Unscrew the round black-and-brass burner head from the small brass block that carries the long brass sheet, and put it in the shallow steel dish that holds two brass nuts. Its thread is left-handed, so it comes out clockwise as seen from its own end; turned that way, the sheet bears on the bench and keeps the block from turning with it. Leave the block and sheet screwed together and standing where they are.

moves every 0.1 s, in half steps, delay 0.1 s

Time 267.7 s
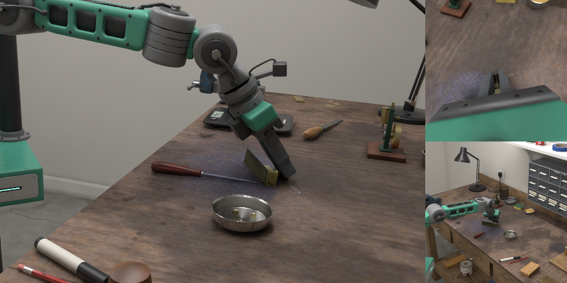C518 R539582462556582509530490405016e413515478

R497502500461494490500
R497502503464496490510
R497500503475498493504
hold
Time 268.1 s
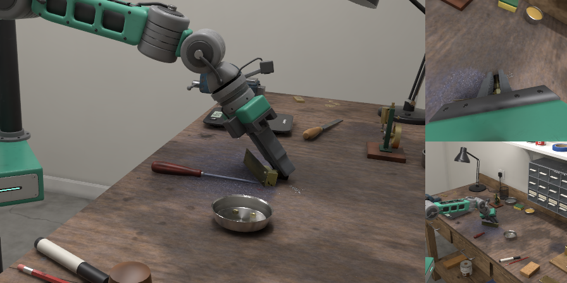C518 R538582462562578491532465412016e408509487

R500500497508502503500
R500500497526504508500
R502500496538506512500
R500500497540506512500
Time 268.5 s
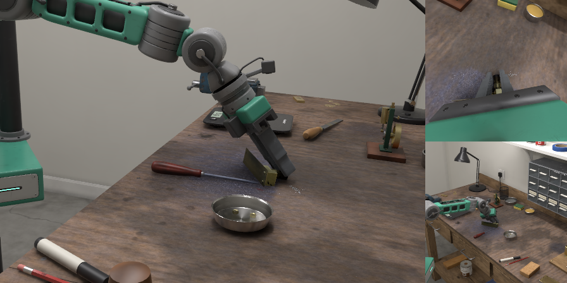C518 R538582462560579495531470410020e408509486

R500500497540506512500
R500500497540504512500
R501500499538504512500
R500500497533504510500
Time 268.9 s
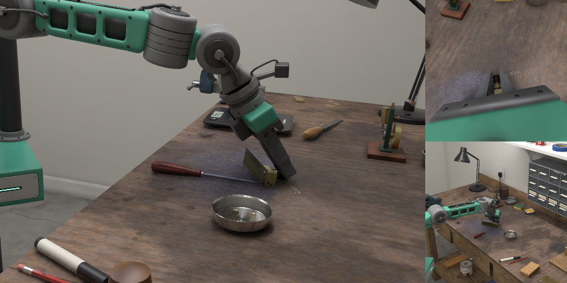C518 R539582461553583517528502404020e415516476

R499500499522502507500
hold
hold
hold
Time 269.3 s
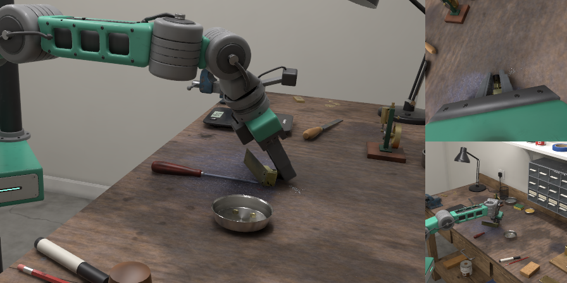C518 R538582461550582527526515405020e420525468

hold
R499500501503500500480
hold
R500498500489498497500
R501498501474496492500
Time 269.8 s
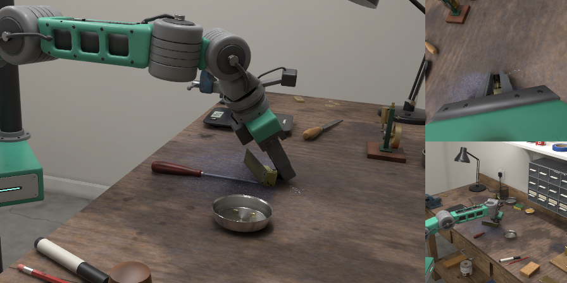C518 R538582461550582527526516405020e420526468

R498498504462496488500
R499502501460496488500
R497502500457496488500
R497502500458494489500
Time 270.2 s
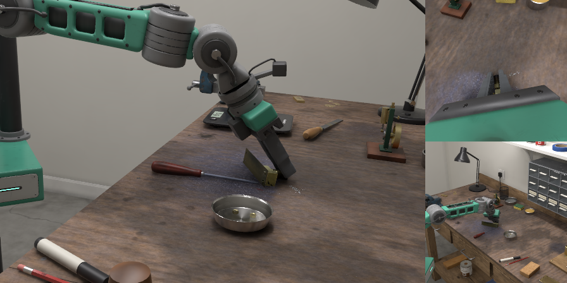C518 R539582462556582509530490405016e413516478

R496502501461494490500
R497502503467496490510
R499502501475498493504
R499502501490500498500
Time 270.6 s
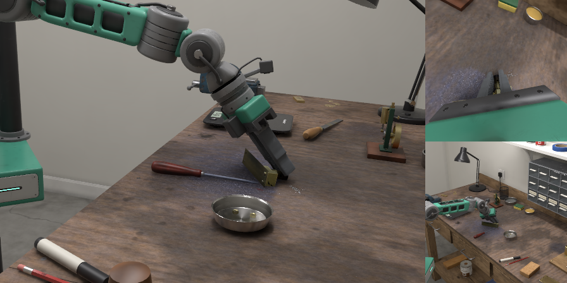C518 R538582462562578491532464412016e407510487

R499502499510502505500
R499502499526504508500
R502500496538506512500
R500498497540506512500
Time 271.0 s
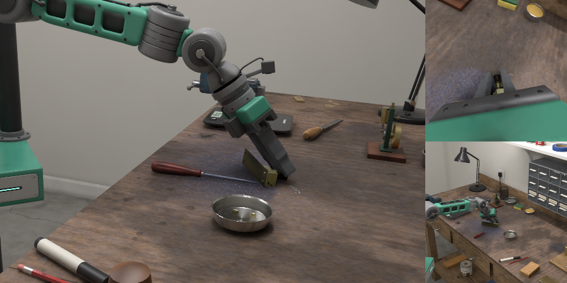C518 R538582462560580497531473409026e408510486

R500500497540506512500
R500500497540504512500
R503500497538504512500
R500500497535504512480
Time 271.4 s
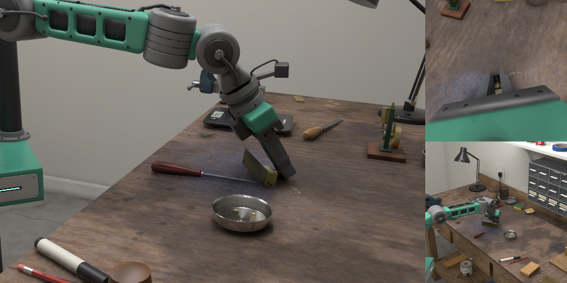C518 R538582461553583517528502404020e414517476

R497500500525502507500
hold
R500498503490498495500
R501500504474496492500e464438549
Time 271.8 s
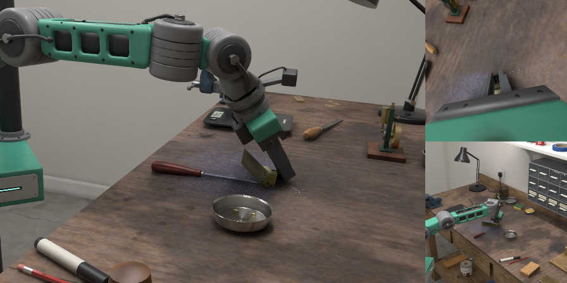C518 R538582461550582527526516405016e420527468

R498500504462494488500
R497500500460494488500
R497500500458496487500
R497500503460496488500
